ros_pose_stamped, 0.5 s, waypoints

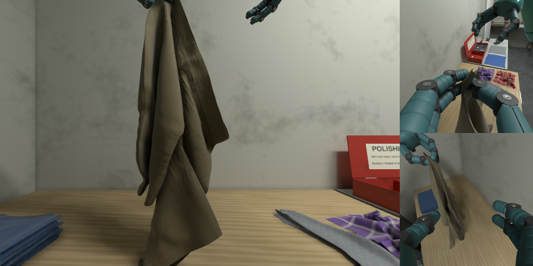R 537 -125 1426, 36 77 -52, 91 -43 -1, 77, tips 0 -48 146, 12 47 147, -12 47 147. L 529 81 1424, 36 -86 -36, -93 -34 -11, 0, tips 0 6 146, 12 -5 146, -12 -6 148. Base. Head 0 0. Camera 198 0 1110, 100 0 0, 0 -100 0
right_pose: {position: {x: 0.5372, y: -0.1252, z: 1.4262}, orientation: {x: -0.737, y: -0.467, z: -0.411, w: 0.264}}
right_gripper: {position: 0.0773}
right_thumb: {thumb_x: 0.0000, thumb_y: -0.0479, thumb_z: 0.1457}
right_index: {index_x: 0.0115, index_y: 0.0466, index_z: 0.1469}
right_middle: {middle_x: -0.0115, middle_y: 0.0465, middle_z: 0.1470}
left_pose: {position: {x: 0.5294, y: 0.0805, z: 1.4241}, orientation: {x: 0.658, y: -0.495, z: 0.489, w: 0.287}}
left_gripper: {position: 0.0000}
left_thumb: {thumb_x: 0.0000, thumb_y: 0.0057, thumb_z: 0.1458}
left_index: {index_x: 0.0115, index_y: -0.0046, index_z: 0.1464}
left_middle: {middle_x: -0.0115, middle_y: -0.0055, middle_z: 0.1479}
base: {forward: 0.0000, left: 0.0000, turn_left: 0.000}
head: {pan: -0.002, tilt: 0.000}

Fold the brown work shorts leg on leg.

right_pose: {position: {x: 0.5263, y: -0.1784, z: 1.4253}, orientation: {x: -0.735, y: -0.471, z: -0.412, w: 0.262}}
right_gripper: {position: 0.0792}
right_thumb: {thumb_x: 0.0000, thumb_y: -0.0487, thumb_z: 0.1456}
right_index: {index_x: 0.0115, index_y: 0.0477, index_z: 0.1468}
right_middle: {middle_x: -0.0115, middle_y: 0.0476, middle_z: 0.1469}
left_pose: {position: {x: 0.5302, y: 0.0886, z: 1.4404}, orientation: {x: 0.662, y: -0.509, z: 0.480, w: 0.269}}
left_thumb: {thumb_x: 0.0000, thumb_y: -0.0265, thumb_z: 0.1233}
left_index: {index_x: 0.0115, index_y: 0.0194, index_z: 0.1322}
left_middle: {middle_x: -0.0115, middle_y: 0.0228, middle_z: 0.1312}
base: {forward: 0.0000, left: -0.0002, turn_left: 0.000}
